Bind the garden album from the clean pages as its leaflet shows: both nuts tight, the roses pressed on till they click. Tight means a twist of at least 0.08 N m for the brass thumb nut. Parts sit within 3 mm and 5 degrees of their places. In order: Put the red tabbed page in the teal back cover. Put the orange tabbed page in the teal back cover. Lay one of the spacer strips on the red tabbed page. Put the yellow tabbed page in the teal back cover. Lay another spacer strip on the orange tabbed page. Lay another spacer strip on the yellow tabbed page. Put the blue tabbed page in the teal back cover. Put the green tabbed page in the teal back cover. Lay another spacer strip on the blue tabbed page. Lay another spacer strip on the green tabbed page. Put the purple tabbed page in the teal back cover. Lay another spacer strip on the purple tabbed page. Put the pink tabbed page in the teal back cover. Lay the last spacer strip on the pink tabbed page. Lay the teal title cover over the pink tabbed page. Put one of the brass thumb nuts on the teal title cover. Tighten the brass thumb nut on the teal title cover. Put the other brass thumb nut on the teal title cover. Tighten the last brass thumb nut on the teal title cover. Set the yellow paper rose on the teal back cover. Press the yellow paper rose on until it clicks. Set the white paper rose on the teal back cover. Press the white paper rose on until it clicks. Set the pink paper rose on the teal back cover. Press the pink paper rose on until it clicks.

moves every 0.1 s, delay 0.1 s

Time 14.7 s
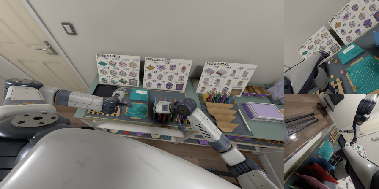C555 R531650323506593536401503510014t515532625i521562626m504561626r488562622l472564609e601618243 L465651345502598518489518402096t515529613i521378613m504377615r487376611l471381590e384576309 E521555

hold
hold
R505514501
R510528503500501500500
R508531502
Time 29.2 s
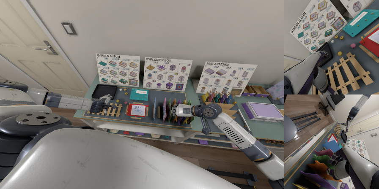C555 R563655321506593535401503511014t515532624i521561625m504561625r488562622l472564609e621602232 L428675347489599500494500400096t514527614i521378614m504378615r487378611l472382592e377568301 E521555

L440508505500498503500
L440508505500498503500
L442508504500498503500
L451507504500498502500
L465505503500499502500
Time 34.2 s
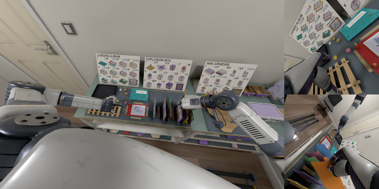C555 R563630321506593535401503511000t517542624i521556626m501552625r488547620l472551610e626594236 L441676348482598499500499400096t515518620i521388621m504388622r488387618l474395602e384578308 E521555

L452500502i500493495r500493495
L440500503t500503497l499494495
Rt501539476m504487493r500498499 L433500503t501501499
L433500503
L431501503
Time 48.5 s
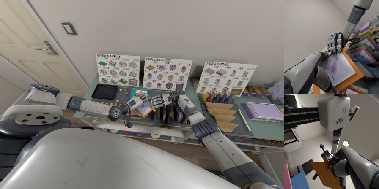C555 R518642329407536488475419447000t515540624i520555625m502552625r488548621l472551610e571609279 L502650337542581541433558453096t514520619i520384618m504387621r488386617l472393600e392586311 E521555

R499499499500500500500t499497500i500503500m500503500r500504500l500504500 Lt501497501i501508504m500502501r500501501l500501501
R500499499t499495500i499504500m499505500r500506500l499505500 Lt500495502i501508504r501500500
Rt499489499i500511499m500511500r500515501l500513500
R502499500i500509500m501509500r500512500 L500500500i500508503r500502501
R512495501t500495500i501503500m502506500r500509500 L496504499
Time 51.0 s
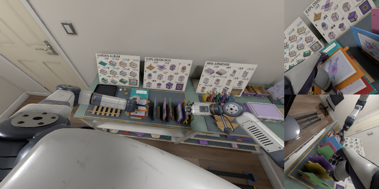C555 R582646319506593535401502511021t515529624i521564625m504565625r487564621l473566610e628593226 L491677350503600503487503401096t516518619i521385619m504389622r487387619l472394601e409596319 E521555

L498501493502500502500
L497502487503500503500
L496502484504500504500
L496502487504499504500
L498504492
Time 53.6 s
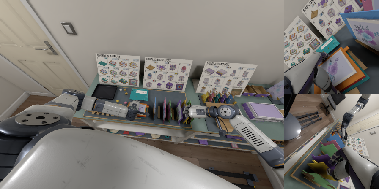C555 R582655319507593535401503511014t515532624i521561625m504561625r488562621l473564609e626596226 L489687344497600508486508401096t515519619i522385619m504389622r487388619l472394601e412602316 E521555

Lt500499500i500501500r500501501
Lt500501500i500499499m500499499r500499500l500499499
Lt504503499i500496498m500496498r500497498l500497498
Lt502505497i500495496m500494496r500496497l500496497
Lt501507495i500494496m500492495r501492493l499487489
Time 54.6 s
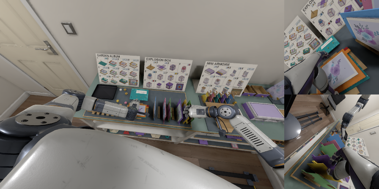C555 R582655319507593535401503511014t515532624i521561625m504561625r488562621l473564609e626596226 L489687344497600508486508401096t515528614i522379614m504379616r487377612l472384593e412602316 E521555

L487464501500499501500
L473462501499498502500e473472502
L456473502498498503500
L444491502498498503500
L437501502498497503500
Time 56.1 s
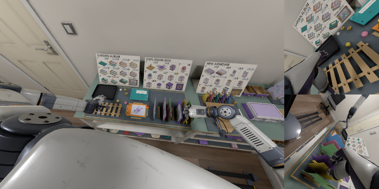C555 R582655319507593535401503511014t515532624i521561625m504561625r488562621l473564609e626596226 L414679348484599500498500400096t515528614i521379614m504379616r487377612l471382591e375566299 E521555

L463506502
L482503501
hold
hold
hold
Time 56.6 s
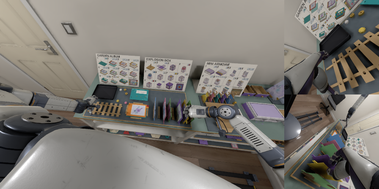C555 R582655319507593535401503511014t515532624i521561625m504561625r488562621l473564609e626596226 L398681349483598499500499400096t515528614i521379614m504379616r487377612l471382591e374563296 E521555

L500500501
R500501500 L500501501t501498501r500502501l500501502
R500507500 L500506500501500500500t501497502m500501501
R501514500500501500500 L500511500t500498501i500502502r500502501
R501519500 L500514500t500498501i500500501
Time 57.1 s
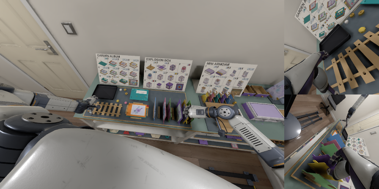C555 R582657319507593535401503511014t515532624i521561625m504561625r488562621l473564609e626597226 L398683349483598500500500400096t515526615i521379614m504379616r487379613l472384593e374563297 E521555

R501519500 L500514500t499500500i500501501m500501500
R500517500 L500512500t500501500
R500512500 L500509500t500501500
hold
R499503499t500506500i500496500m500496501r500496500l500494500 Lt500498502i500506504m500505504r500505504l500505504
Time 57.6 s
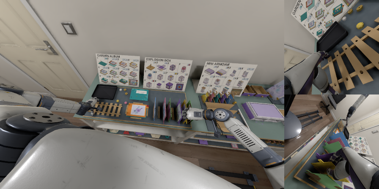C555 R583664319507593535401503512013t515532624i521561625m504559625r488562621l473564609e623600226 L397688349482598500500500400096t515526615i521380615m504380617r487380613l472384594e376568298 E521555

Lt500495503i500510507m500509507r500510506
Rt500506500i500496500m500496500r500496500l500494500 Li500505503m500505503r500505503l500505504
Rt500505500i500496500m500495500r500496500l500494500 Li500505503m500505503r500505503l500502501
Rt501500500i500496500m500499500r500496500l500494500 Li500503501m500501500r500506504l500504503
Rt500500499i500495500r500496500 Lt500500499i500504502m500501500
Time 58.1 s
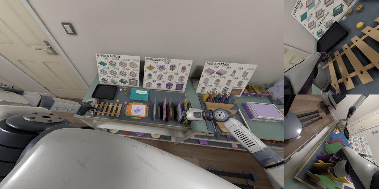C555 R582665319507593535401503511003t515538625i521555625m504555626r487556621l472555610e623600226 L398688349482598500500500400096t515522618i521387620m504387622r488388619l473393601e376569298 E521555

Rt501511497i500497499m500497499r500494500l500496499 L500501500500500500500t500498500i500505502m500503501r500505502l499502501
Rt503529488i499489495m500492496
Rt506542477i499482490m501488494r501495498 Lt500497501i500504502
Rt507545472i499478488m501487493r502491496
Rt507544473
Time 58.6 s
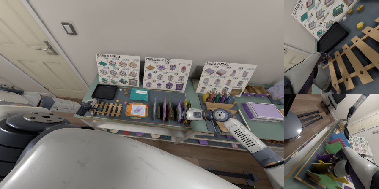C555 R582665319507593535401503511000t515540624i519553625m504554625r487553622l472551609e623600226 L398688350482598501500501400096t515521618i521387621m504388622r488394622l472396602e376569298 E521555

Rr501492496
R500498501 L499499500
R500494501r501492496 L499496500
R500488500 L500491500
R500478500 L502482500
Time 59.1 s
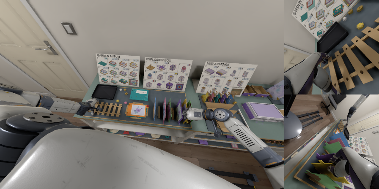C555 R582664319507593535401503511000t514540624i520553625m502554625r487553622l472551609e624600226 L398687349482598500499500400096t515521618i521387621m504390623r488394622l472396602e375568298 E521555

R500468500 L506474500
R500457499 L523474499
R500451499t504541474i499474486r501497499 L543480498
R500450500 L557488498
R500455501 L560496498e514521518
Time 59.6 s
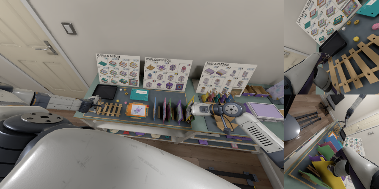C554 R583644319507593535401503511000t517542624i521556626m502553625r488548620l472551609e628593225 L410676349483598500500500400096t515521618i521387621m504390623r488394622l472396602e374563297 E521555

R500465501 L562500498
R500475500t503540475i498473486m503487493 L563500499
R500487500 L562501497
L561500497
L561500497e533531523
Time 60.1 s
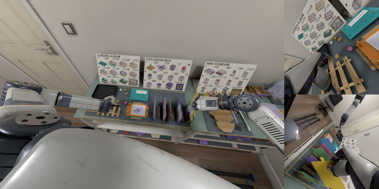C555 R582630319507593535401503511000t517542624i521556626m504553625r488548620l472551609e631588226 L442676348483598500500500400096t515521618i521387621m504390623r488394622l472396602e383577307 E521555

L560500498e537530523
Rt502540476 L549500499e531524517
L536500498e524518511
L519500499e514509506
hold
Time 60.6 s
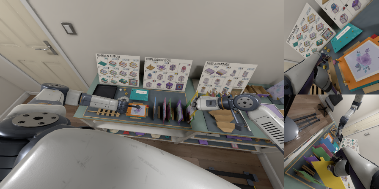C555 R582630319507593535401503511000t517542624i521556626m504553626r488548620l472551609e631588226 L467676346482598500499500400096t515521618i521387621m504390623r488394622l472396602e399590316 E521555

Rt501540475
hold
L501501499501500499500
L507502499502501497500
L512503499503501495500
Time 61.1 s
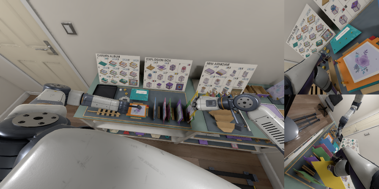C555 R582630319507593535401503511000t517542624i521556626m504553626r488548620l472551609e631588226 L468676346483599501499501400096t515521618i521387621m504390623r488394622l472396602e400591316 E521555

Rt500539475i498472485r500499500 L509504500502501496500
L503505500
L500505500
Rt500539476m501486492r501497499 L500505500
L500505500
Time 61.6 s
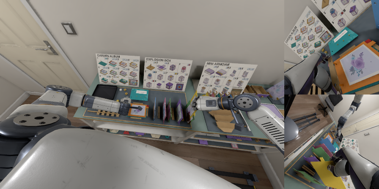C555 R582630319507593535401503511000t517542624i522556626m504554626r488549621l472551609e631588226 L471678346488599503498503400096t515521618i521387621m504390623r488394622l472396602e402593316 E521555

L500505500
hold
hold
hold
R493499499500498502500 L500508500
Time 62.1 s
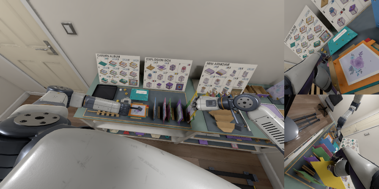C555 R582630319507593535401503511000t517542624i522556626m506554626r488549621l472551609e631588226 L471680347488599503498503400096t515521618i521387621m504390623r488394622l472396602e402594316 E521555

R484499499500496505500 L500515500
R477498499500493509500 L500514499
R474498500500490512500 L500508500
R473499500500489515500
R473501501499488516500 Lt497498501i500503501
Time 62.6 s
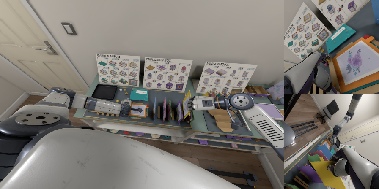C555 R572629318490593535401489500000t517542624i522556626m506554626r488549621l472551609e629591228 L471685346488599503498503400096t515521618i521387621m504390623r488394622l472396602e404596315 E521555

R476503502499487516500t498539476 Lt500499500i500501500
R477504503500487517500 L500498500t500501499i500499499m500499499r500499500l500499499
R478505504500487517500 L499487500t501503498i500497498m500496498r500496499l500497498
R479506505500487517500 L500472500501501500500t502506497i500495497m500494496r500494497l500494496e490485504
R478507506500487516500 L501457499505509497500t500509495i500489492m500489493r500488492l500489492e481476502
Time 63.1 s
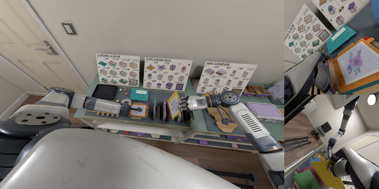C555 R558631319455585528411460478000t517542624i522556626m506554626r488549621l472551609e621601236 L471681346488599504498503400096t515523616i521385619m504387622r488392621l472394601e403596315 E521555

R478508507500487516500e478515526 L502449496510517495500t500505497i500493494m500491494l500489492e472470495
R476508508500487516500e475514529 L505451493513522494500r500491494l499492493
R474509509500487517500e471514531 L509456492514524493500r500494496
R472512509499487516500 L514465489515525492500i500501500l500498498
R471512510499487516500 L518469488515525492500i500501501
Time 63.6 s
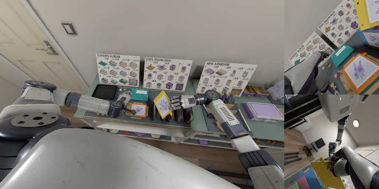C555 R545634323427567514434437460000t517542624i522556626m506554626r488549621l472551609e609609249 L474657345502597525468524409096t515530613i521377613m504377615r487378612l471383593e391582313 E521555

R468513510500487516500 L523474485515525492500
R465513511500487515500 L526478484515525492500
R462512510500488514500 L530481482515526492500
R462511510500490513500t498538477r500496498 L533484481514525492500
R466509507500492510500 L531487483511520493500e505505504
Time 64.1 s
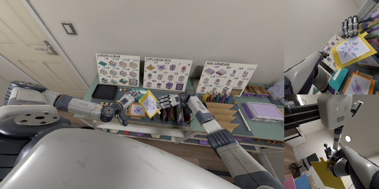C555 R527640327410544495465422448000t517542624i522556626m506554626r488549621l472551609e587613269 L489644337530585543438552441096t515529613i521378614m504377615r487377611l472382591e385578308 E521555

R473506505500494506500 L526489486508514495500
R486504502500497503500 L516493492505508497500
R495502501
hold
hold
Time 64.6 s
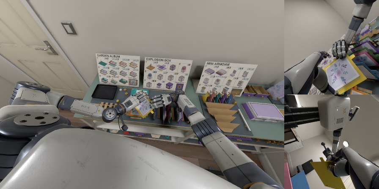C555 R517642329407536488476419446000t517542624i522556626m506553626r488548621l472551609e571609280 L498640332543578545432561459096t515529613i521378614m504377615r487377611l472382591e387580309 E521555

L502506504497500500500
L504511508495501501500
L506515510494501501500
L506516510495501501500
L506515508496501500500
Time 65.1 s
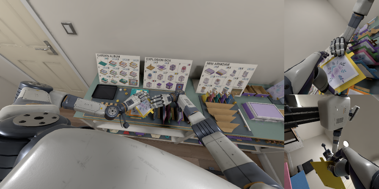C555 R517642329407536488475419446000t517542624i522556626m506553626r488548621l472551609e571609279 L500645335543581539431558456096t515529613i521378614m504377615r487377611l472382591e388581310 E521555

L506512506t500497502i500502502m500502502r500502502l500501501
Rt497538478r501496498 L504508503t500498501i500502501m500501500
L503504501t500498501i500504503m500504503r500504503l500503502
Lt500499501i500502501m500501501
L501500499t500496502i500503502m500502501r500505503l500503502
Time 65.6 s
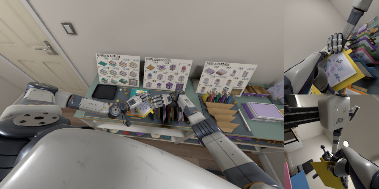C555 R517642329407536488475419446000t516541624i522556625m506553626r488548621l472551609e571609279 L502650337543582537431557455096t515527614i521381616m504380617r488380614l472386595e391585312 E521555

L500500498t500496503i500504503m500504503r500503502
Lt500496503i500503502m500505504r500504503l499501501
L501500499i500499499m500505503
L501501499t500499500i500503501m500500499r500504503l499501501
L501500498t500496501i500505503m500499499
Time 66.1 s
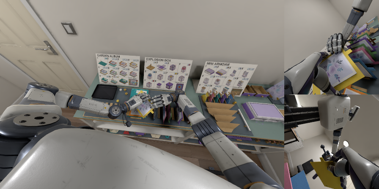C555 R517642329407536488475419446000t516541624i522556625m506553626r488548621l472551609e571609280 L502650337543582537431557455096t515523618i521382617m504386621r488385617l472390598e391585312 E521555

L501500499t500495502m500499499r500502501
Lt500493503i500506503m500502501r500503501l500502501
R500499500 Lt501492503i500507503m500503501r500503501l500502502
Lm500503501
hold
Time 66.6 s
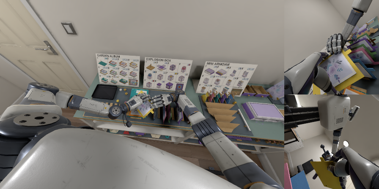C555 R517642329408536488475419447000t517541624i522556625m506553626r488547620l472551609e571609279 L503650336543582537431557455096t515520618i520385619m504387620r487388619l471392600e392585312 E521555

Lt500494502
hold
Rt497530485i498478490m499489494r500498499
Rt498511496i499492497m499496498r500499500
R499499499t500499500i500501500m500501500r500501500l500501500
Rt500497500i501503500m500503500r500503500l500504500
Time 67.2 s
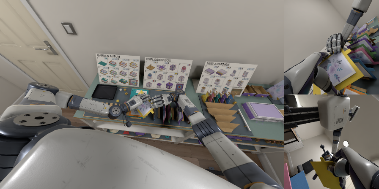C555 R518641329407536488475419446000t517540625i521556626m506553626r488547621l472551609e571609279 L503650336543582537431557455096t515518619i520384618m504388621r487387619l472394601e392585312 E521555

R500499499t500496500i501505500m501505500r500506500l499506500
Rt498489499i500511499m500511499r500515501l500513500 Lt498496501i501508503r501504501
R501499500t498489499i500507500m499508500r500512501 L499501500
R511495501t498491499i499502500m498505500r500510501l500508500 L495505498
R523491502500501499500t499498500m498501500l501504500 L491510497500499501500
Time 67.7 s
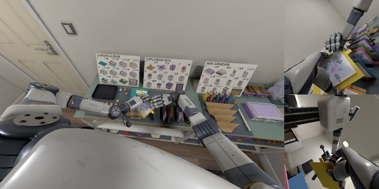C555 R518641329407536488475419446022t516528624i521566625m506564625r488562621l472564609e572609279 L502650336543582537431557455096t515518619i521385618m504388621r488387618l472394601e392585312 E521555

R523492501500505493500t500502501e532504483 L489514499497495502500
R515495499500510486500e541509470 L490517502494491503500
R508498496500514482500t500502500e543511462 L491518506490486504500i500506503r500503501l501500500
R504499495500517479500 L493519511487481505500
R501503494500519477500 L494521514485478506500e517509511
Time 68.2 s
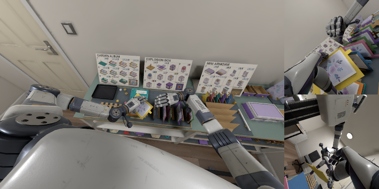C555 R526639329416554502451427452020t515529624i521564625m504564625r488565622l473566609e587612269 L497658337534588534437548439096t515517619i521384618m504388621r488387618l472394601e392587311 E521555

R498504494501520477500 L494521515485478507500e519509513
R496505495501520476500 L494520516485478507500e520509512
R495505495501519476500 L495520516484477507500t498497501i500508503l499501500e521510511
R493505495500519476500 L495520515485478507500e522510511
R493505495500519476500 L495520515486480506500e521509510
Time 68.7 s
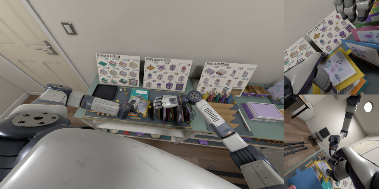C555 R526642327452584526413457475020t515529624i521564625m504564625r488565622l473567609e604611253 L493670345512598517464520409096t515518619i521384618m504388621r488387618l472395601e401592316 E521555

R493505496501519476500 L495518514488483505500
R492506496502519477500e503494506 L495515512491487504500i500506503
R492506496501517480500e494502508 L497510508495492503500
R494505497501514484500 L498504504498496501500
R497503499501509489500
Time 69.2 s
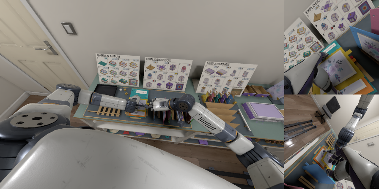C555 R524645325497594535400495505020t515529624i521564625m504564625r488565622l473567609e609607254 L491677350503600503486503401096t515518619i521384618m504388621r488387618l472395601e409595320 E521555

R498502499 L500500500
hold
hold
R501505500t500504499i500498499m500499499r500497500l500497500 L499501494
R500510500t502518494i500491497m500496498 L498503487t498497501l500501501
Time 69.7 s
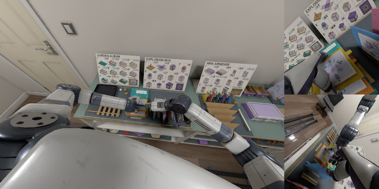C555 R524646325506593536401502510020t515529624i521564625m504564625r488565622l473566609e606608255 L491677350503600503487503401096t515518619i521384619m504388621r488387618l472395601e409596320 E521555

R500515500t501507498i500496499m500498500 L497504484501500500500
R500517500t502518493i500491497m500495499 L497504486
R500516500t503526486i499485494m500492497 L498504491
R500512500500501500500t498490504i500504502m500501501 L500505497t499496501i499506503
R500506500t499488505i500504502m500503502 L500505500
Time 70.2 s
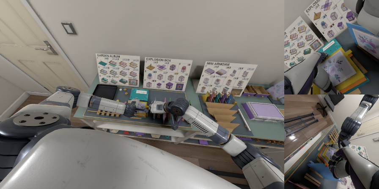C555 R524654325506593535401502510000t516549618i520557623m504556622r488562622l473564609e605610254 L489679344503600504487504401096t514519619i521384619m504388621r488387618l472395602e408598318 E521555

Rt499484506i501504502m500505503 L500505500
L500506500
Rt500496501 L500507500
L500505500
hold
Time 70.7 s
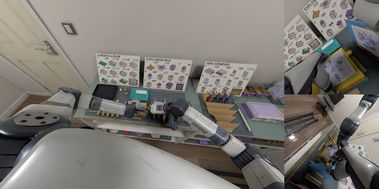C555 R524655325506593535401502511014t515532624i521561626m504562626r488562622l473564609e605611253 L490683344503600503487504401096t515518619i521384619m504388621r488387618l472395602e409599317 E521555

hold
hold
L500507500t499499500i500504501e503501501
L500514500e505503500
R500501500 L500511500t499500500m500499500r500502501l500499500
L500504500i500503501
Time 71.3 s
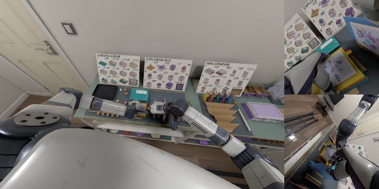C555 R524655325506593535401502511014t515532624i521561626m504562626r488562622l473564609e605611253 L489686344503600503487504401096t514519619i521384618m504388621r488387618l472395602e411600317 E521555

Lt500499500i500501500m499500500r500501500l500501500
Lt500500499i500498499m500499499r500499499l500500499
Lt500502499i500496498m500497498r500497498l500497498
Lt504506497i500495496m501495496r500495497l500494496
Lt501507496i500495496m500494496r500491494l500490492
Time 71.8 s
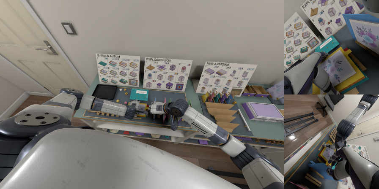C555 R524655325506593535401502511014t515532624i521561626m504562626r488562622l473564609e605611253 L489687344503600503487504401096t515520618i521382617m504386620r487386617l472394600e411601317 E521555

Lt499505497i500497498m500495497r500493495l500491492
Lt498503498i500499500m500496499
L500498500l500497498
L500486500i500501500
L498473500
